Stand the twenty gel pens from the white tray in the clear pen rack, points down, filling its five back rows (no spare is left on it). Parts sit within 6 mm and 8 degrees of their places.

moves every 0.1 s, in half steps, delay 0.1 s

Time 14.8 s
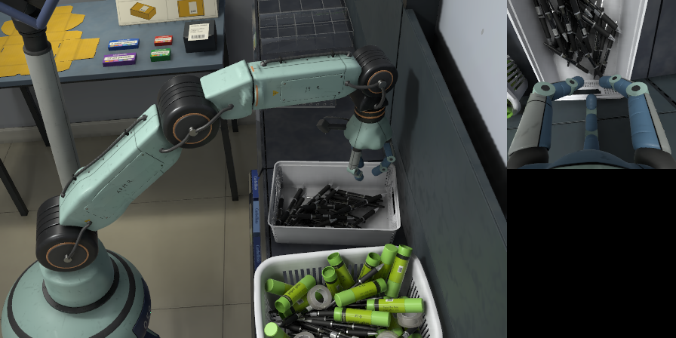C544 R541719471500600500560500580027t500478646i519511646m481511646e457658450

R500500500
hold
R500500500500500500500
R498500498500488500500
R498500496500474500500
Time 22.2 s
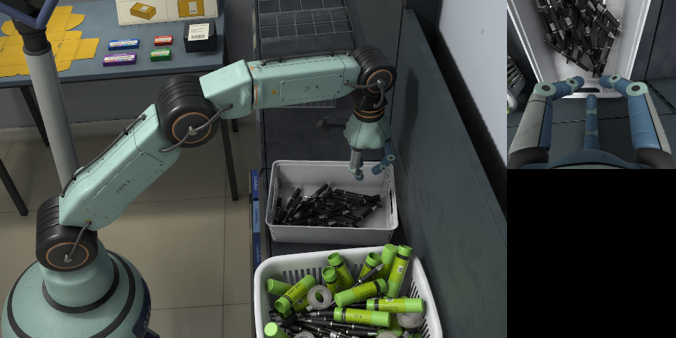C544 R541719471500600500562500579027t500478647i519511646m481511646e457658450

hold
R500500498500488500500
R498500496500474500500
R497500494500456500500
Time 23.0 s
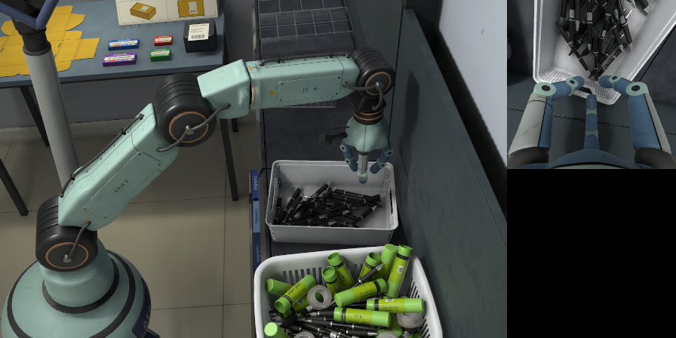C544 R540719469500600500508500600027t500478647i519511646m481511646e455655449

R491500487498398502500
R493500489498408500500
R495500491500426500500
R495500493500448500500
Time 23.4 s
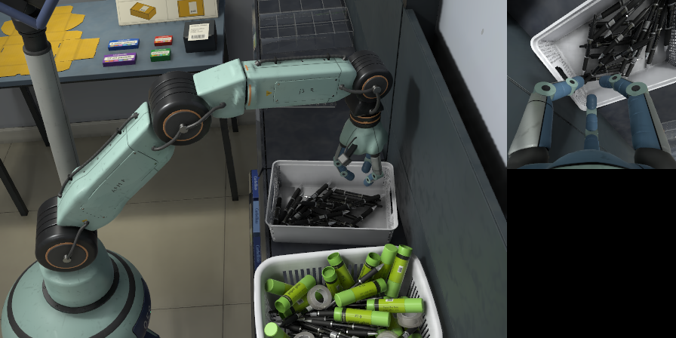C544 R538719467500600500441500581027t500478647i519511646m481511646e453653447

R496500496500466500500
R498500498500482500500
hold
hold
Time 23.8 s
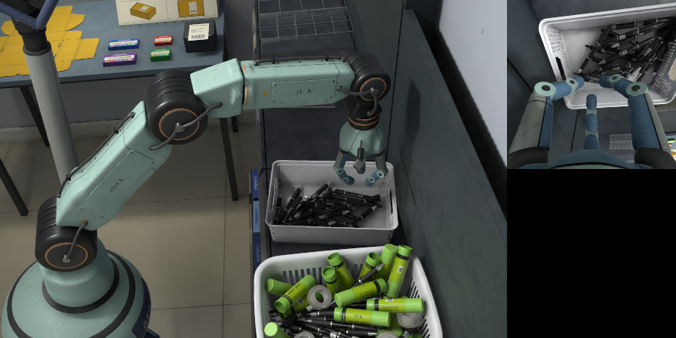C544 R537719466500600500425500566027t500478647i519511646m481511646e453652447

hold
R500504498500500498500t500488500i510506500m489506500
R500510496502500496500t500477500i520512500m480512500
R501518494505500492500m481511500
R501524492505500489500
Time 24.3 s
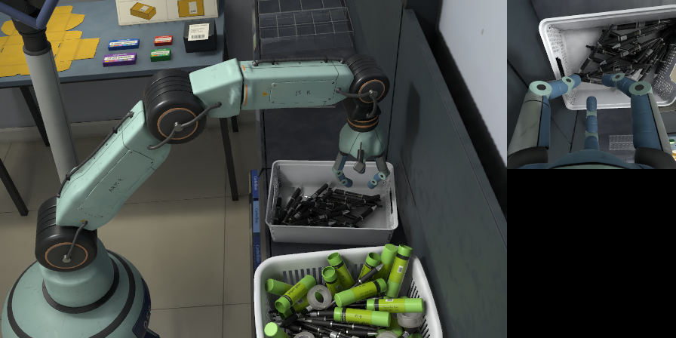C544 R538721465502600501425501566055t500463647i531517647m470518647e451651446

R501528488506500485500i505503500
R500532486506498483500
R499532488506498483500t500499500
R501534490504500484500
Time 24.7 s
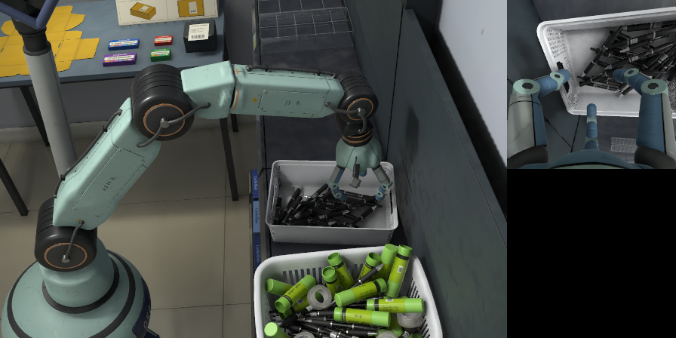C544 R538727463514599506425507565073t500456647i539522647m461523646e446646443

R501534490504500486500
R501532492503500490500
R498528496501500494500
R500526498
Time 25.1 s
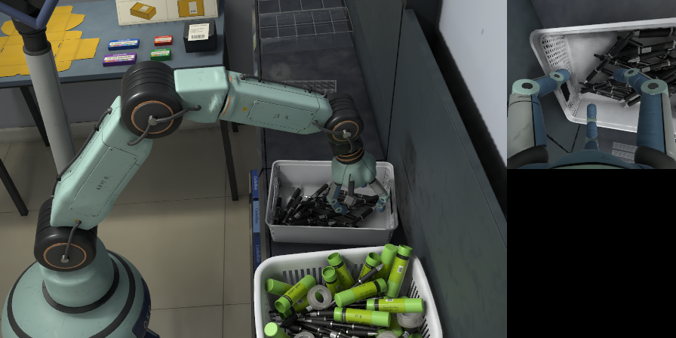C544 R539734461522597508426512566074t500455647i539522647m461523646e444644442

R500520500
R500516500
R500512500
R500510500
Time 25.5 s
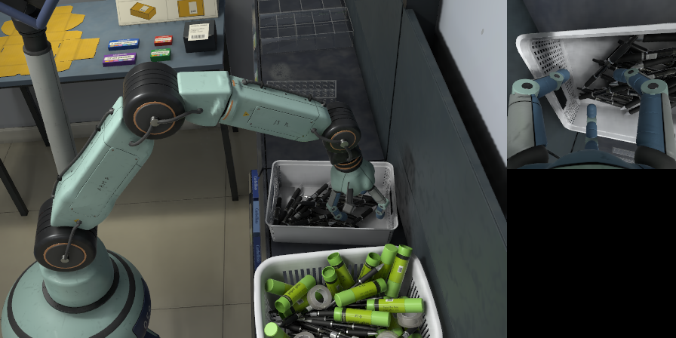C544 R539738461523597508426512566074t500455647i539522647m461523646e445645443

R500508500
hold
R500502498
R501500494
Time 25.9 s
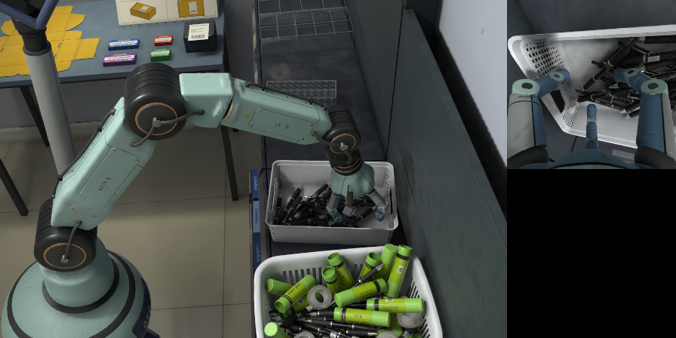C544 R539740461523597508426512566074t500455647i539522647m461523646e446645443

R502500486
R500498478
R500494480
R501488488
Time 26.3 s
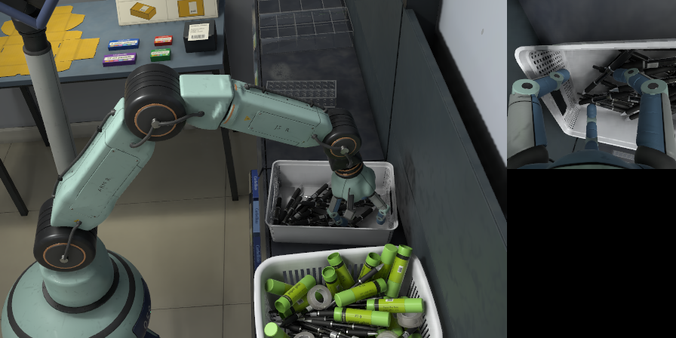C544 R539740458523597508426512566074t500455647i539522647m461523646e445645441

R500484496
R500484500
R500490500
hold
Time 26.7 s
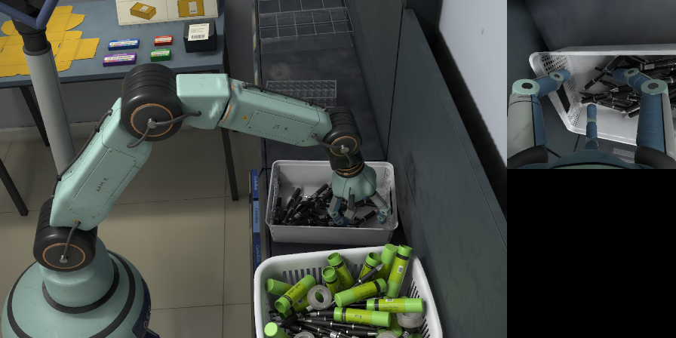C544 R539736457523597508426512566074t500455647i539522647m461523646e445644441

hold
R500496500t500506500i495497500m505497500
R500490500t500512500i489494500m510494500
R502478504502502500500t500512500m510494500
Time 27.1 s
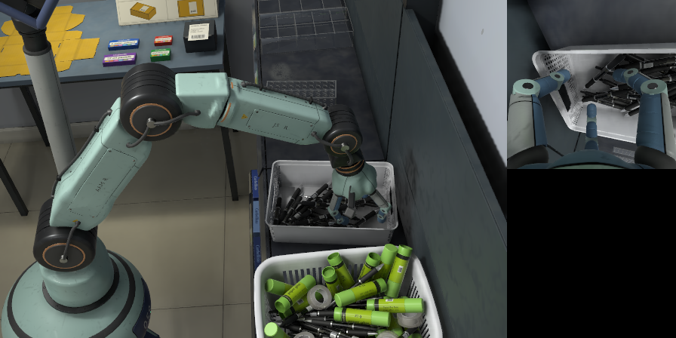C544 R539735457523597508426512566065t500460647i535520647m465521646e444644441

R503464508502508504500t500513500i489494500m510494500
R508454521503518510500t500513500i489494500m510494500
R512452538502530516500t500506500i490494500m510494500
R516458556502546520500t500506500i495497500m504497500
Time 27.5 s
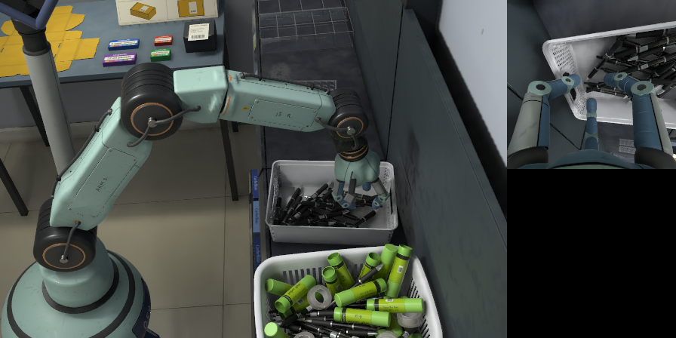C544 R540726461517598507434506575036t500475647i523513647m477514647e446646443

R517464566499556524500i496498500m504497500
R513474564498556522500t500505499i496498498m503498499
R508484553496548516500t500501500i499499500m502499500
R504490537497534510500
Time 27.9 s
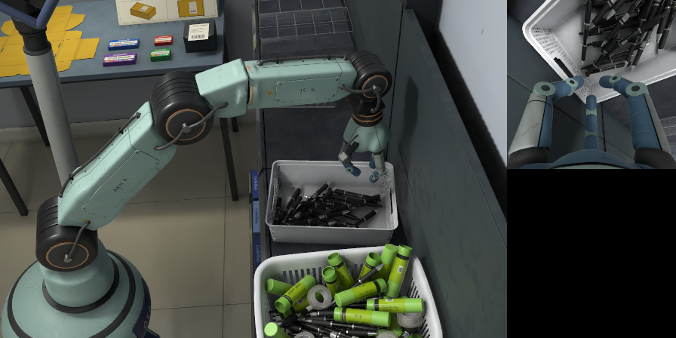C544 R543720474503600501468500595027t500479646i518511646m481511646e457657451

R502494522497522506500t500499500
R503498510500510504500
hold
R500502500500500500500
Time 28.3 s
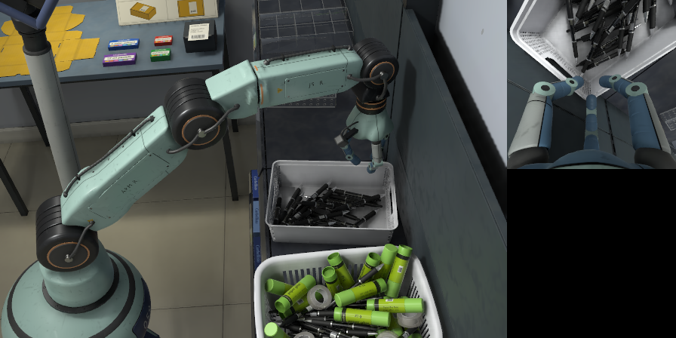C544 R543719477500600500478500597028t500478647i519511647m480511647e460662453

hold
hold
R496512498500498500500t500501500i499500500m501500500
R491528493500496500500t500504499i495497498m505498498
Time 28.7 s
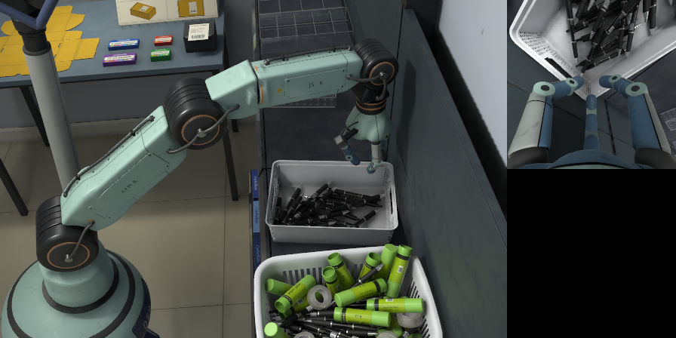C544 R542720477500600500477500597028t500478647i519511647m481511647e459661453

R479550488500494502500t500503500i497499500m503498500
R472566485500492502500t500503499i495497498m504498499
R472574485500490500500t500500501i500500501m500500501
R475572487500492498500
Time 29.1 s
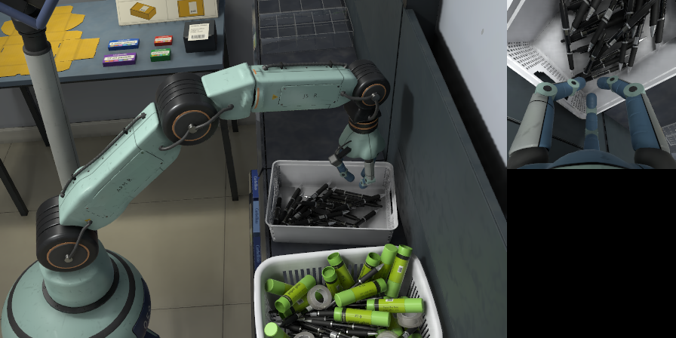C544 R537733474499600500472500596020t500481646i515509646m484509646e455656451

R483560490
R493544493500498500500
R501532492
R505522489
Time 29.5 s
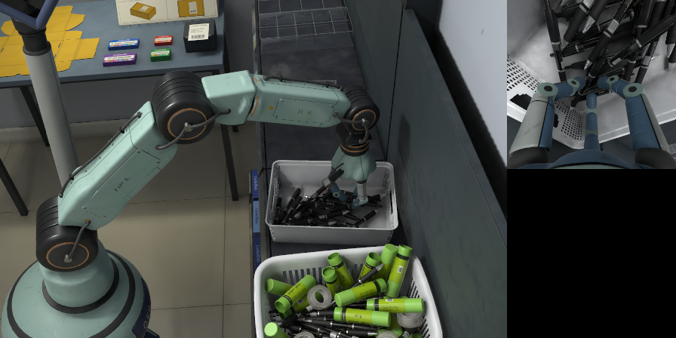C544 R535744472500600500470500595022t500481647i516509647m483510647e455656450

R503512490
R501506494
R500504498
hold
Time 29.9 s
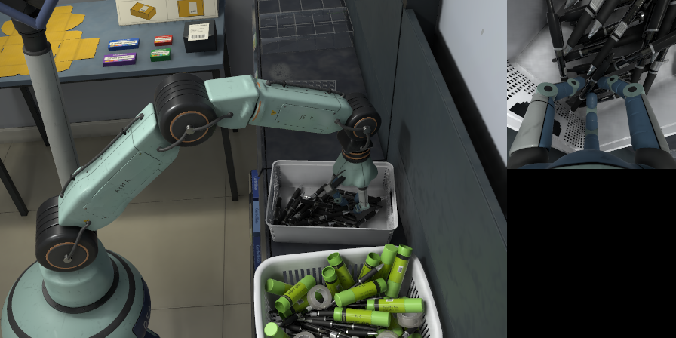C544 R536746471500600500470500595021t500481647i516509647m485509646e456656450

Rm498500501
hold
Rt500506499i495497499m502498501
Rt500506500i495497500
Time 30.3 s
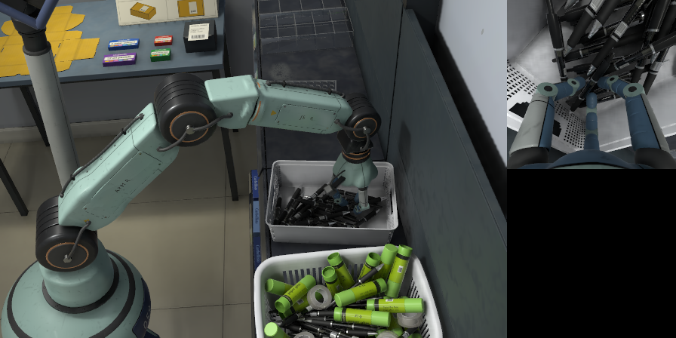C544 R536746471500600500470500595020t500482647i516509647m485509646e456656450

Rt500506500m503498501
R500504500500500500500t500502499i497499499m502499499
Rt500505497i493497496m506496497
Rt500507495i490495493m509494494
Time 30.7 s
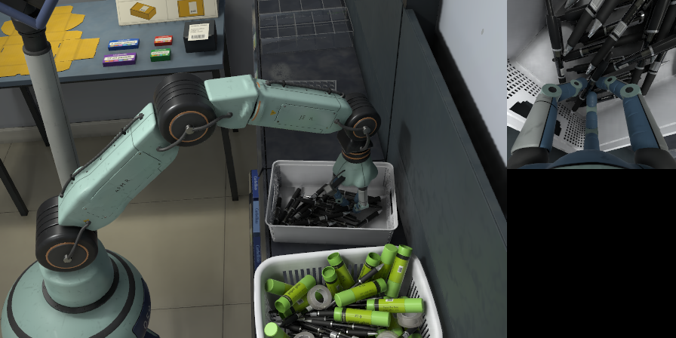C544 R536746471500600500470500595016t500484647i514507647m486508646e456656450

Ri491495495
R500498500t500509496m509494496
R500488500i498495499m504495498
R502464500
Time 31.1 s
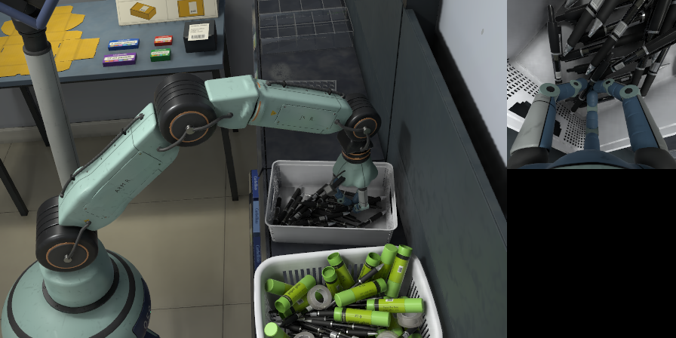C544 R536745471500600500470500595009t500485646i509507644m491507644e456656450

R502442502m502494498
R500424502
R500416500i498494498
R500432500i495495497m505496497
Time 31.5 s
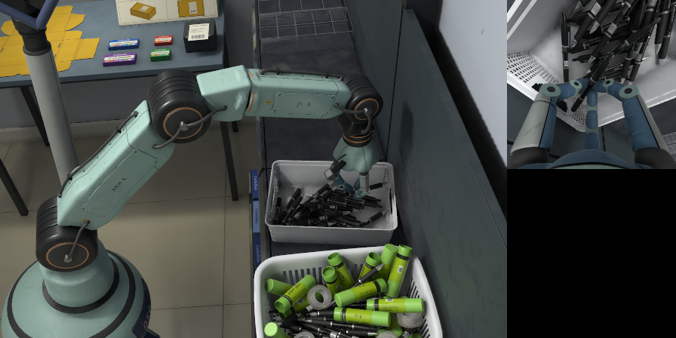C544 R536730471500600500470500595009t500484647i509507645m491507644e453653449

R500456500
R500478500
hold
hold
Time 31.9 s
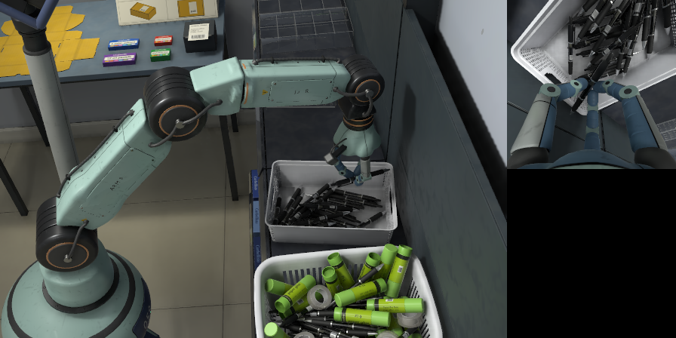C544 R536723471500600500470500595008t500485647i508507644m493507644e452652449

hold
R499500512494492497500
R497498526485482494500
R492496549473466487500
R490494571462452482500
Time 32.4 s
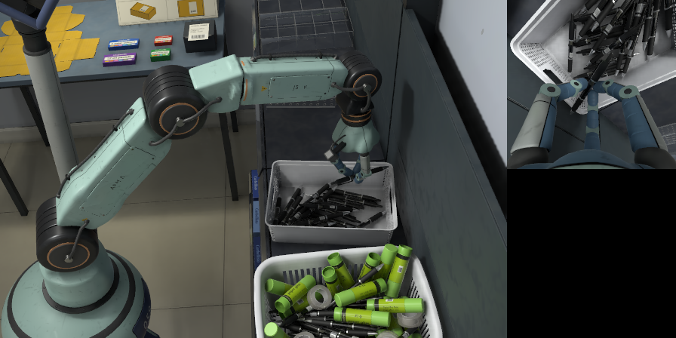C544 R535723474504600492461508592008t500485647i508507644m493507644e450652454

R488490589452440479500
R489488599444432476500
R488486605443428473500
R486488605443426471500
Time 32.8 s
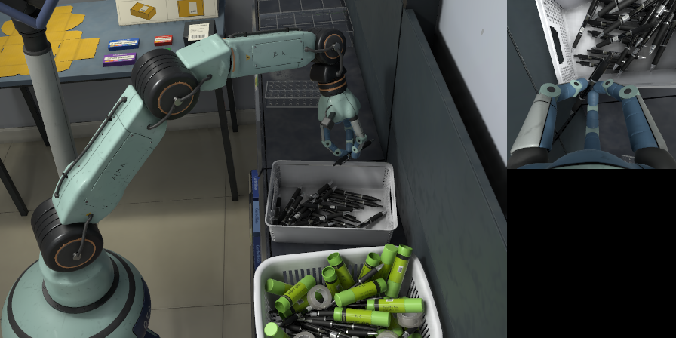C544 R534721493530588464430546554008t500485647i508507644m493507644e443652469

R486490603443428471500
R486492603441428473500
R488492603439428473500
R489494601441430471500
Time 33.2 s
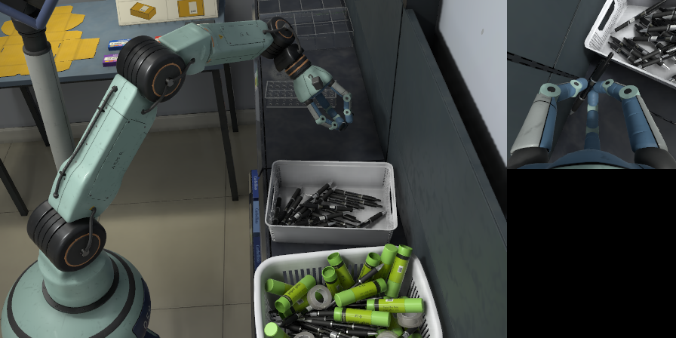C544 R532718515567560457429570487008t500485647i508507644m493507644e436653481

R488496603441430471500
R488498607441430471500
R488500609441430469500
R490500612441430467500
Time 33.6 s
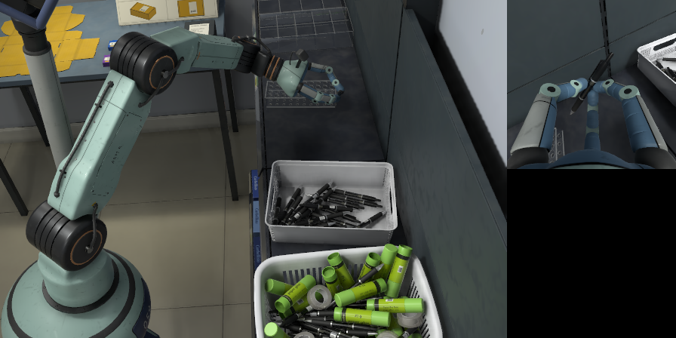C544 R531716539594528480466561428008t500485647i508507644m493507644e432656488

R490502612443432466500
R489504614446434464500
R491506602452440464500
R490508587459448467500
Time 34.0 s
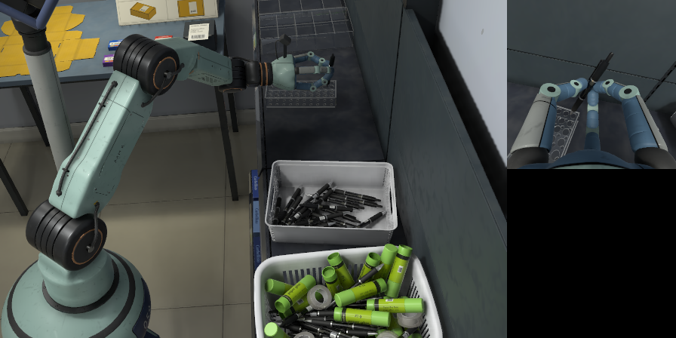C544 R529716565598504522520526405008t500485647i508507644m493507644e434661492

R493506562473464475500
R498504538484478484500
R502502516493488491500
hold
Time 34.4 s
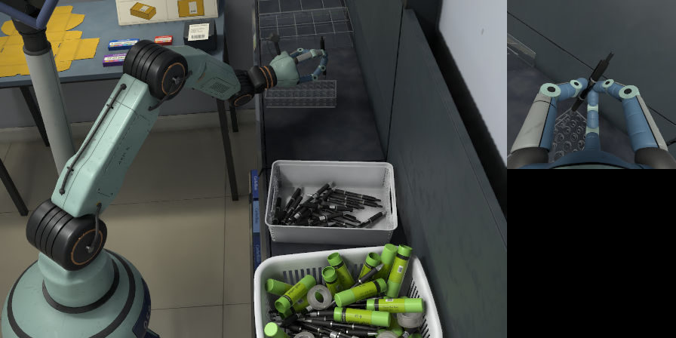C544 R527717578590495544544502410008t500485647i508507644m493507644e436664493

hold
R502498498500500500500
R500498498
R496498496
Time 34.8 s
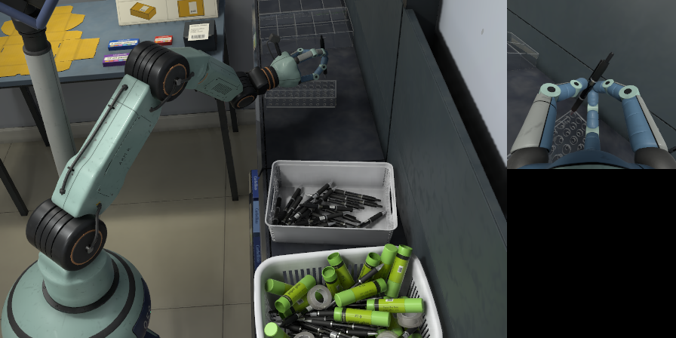C544 R527717578589495545545502411008t500485647i508507644m493507644e436664493

R493496491500500498500
R491494487
R491496487498500498500
R491496487
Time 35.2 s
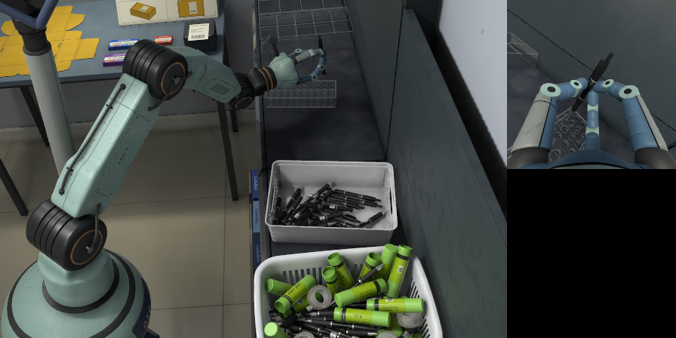C544 R525716576589494545545501411008t500485647i508507644m493507644e436662492

R491498489500500498500
R495498493
hold
hold
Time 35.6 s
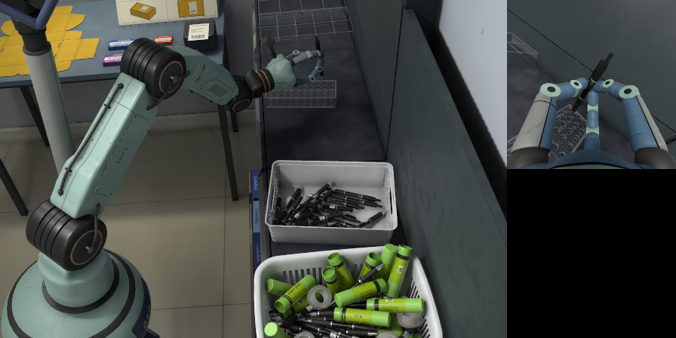C544 R524715574589493545545500411008t500485647i508507644m493507644e435661491

R508502505
R515506508500502500500
R525512513
R528516515
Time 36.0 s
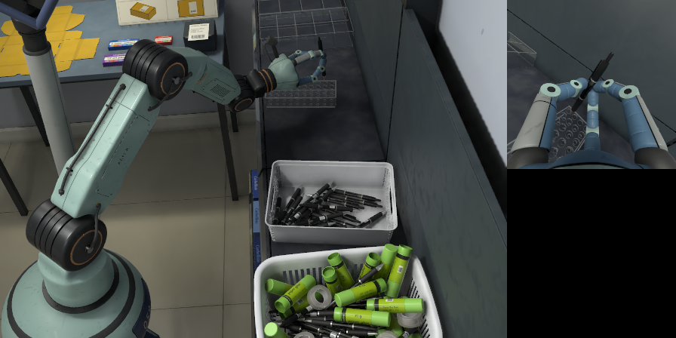C544 R527716576589493544545501410008t500485647i508507644m493507644e437664493

R525522511
R515526506
R508528503500500502500
R504528502
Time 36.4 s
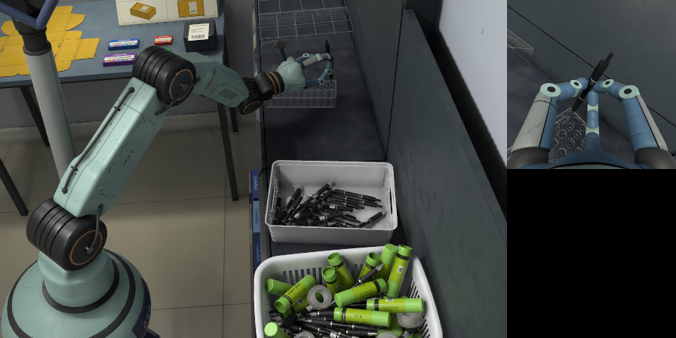C544 R531722577589494544544501410008t500485647i508507644m493507644e439669495

R504524502498500504500
R506520503495500508500
R504518502495500509500
R504516502497500508500
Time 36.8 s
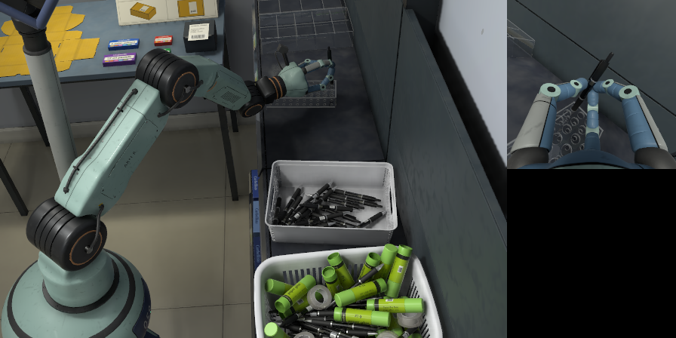C544 R532727578590499544544501410008t500485647i508507644m493507644e440671495

R502512502
R502510500498500502500
hold
hold
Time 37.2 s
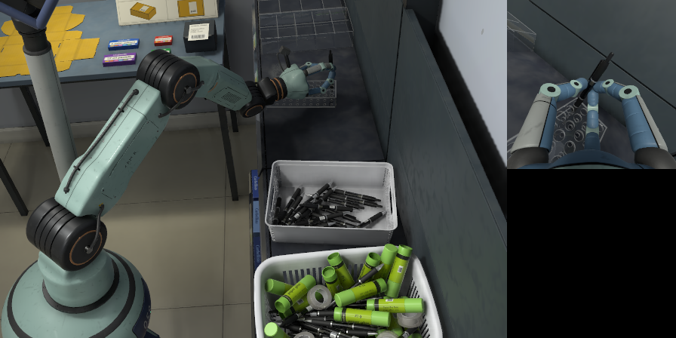C544 R533729578590501544544500410008t500485647i508507644m493507644e440671496

hold
R500498500t500507497i497496498m502496499
R500496500t500503499i502498500m497499501
R500494500t500498500i507501502m492502503
Rt500497500i509502502m491502503
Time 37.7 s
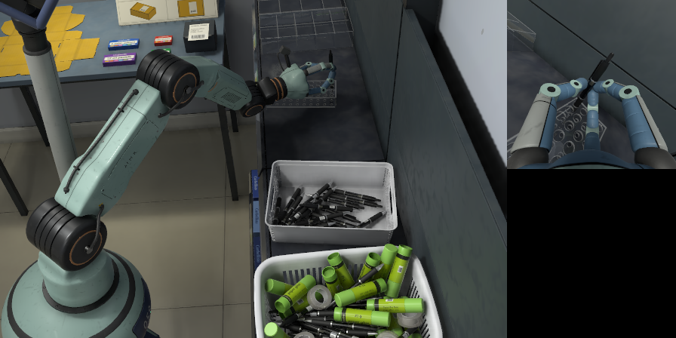C544 R533728578590501544544500410009t500484647i508507645m492507644e440671495

R498496500t500497499i509502502m491502502
R500496500i506502501
R500496500t500499500i502501500m498501500
R500496500
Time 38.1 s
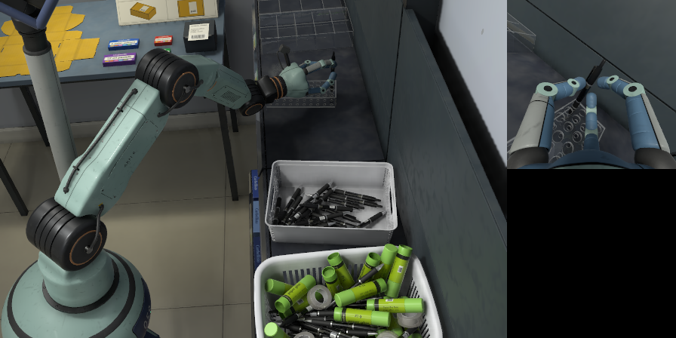C544 R532727578590501544544500410023t500481646i517509647m483509647e440670495

Ri499500500m501500500
hold
R496500498
R491498495
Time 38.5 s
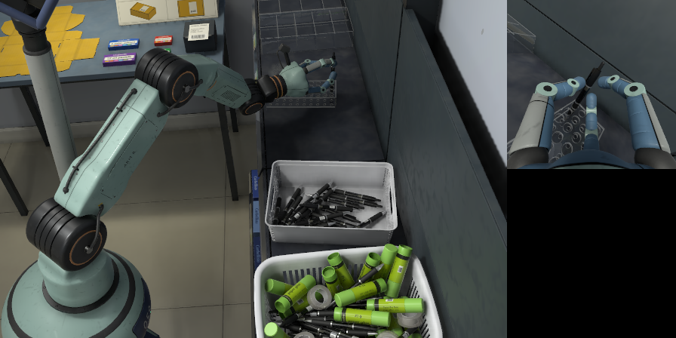C544 R532727578590501544544500410022t500481647i517510647m483510647e440670495

R479496486502502502500
R473494473504508504500
R476488449509520507500
R484484426517534512500
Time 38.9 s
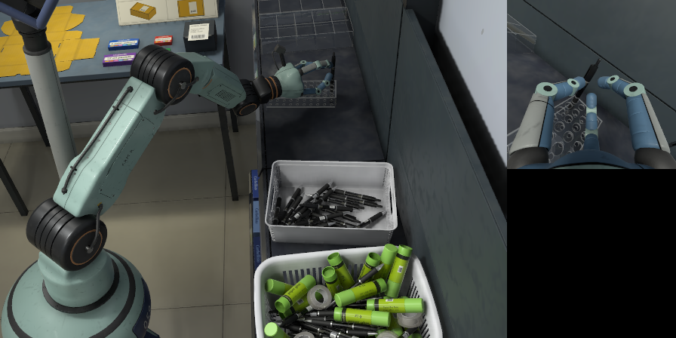C544 R528726573591502541541503409022t500481647i517510647m484509647e437665493

R501484403524550521500
R515484385529564525500
R522486376533574528500
R524490378537576530500
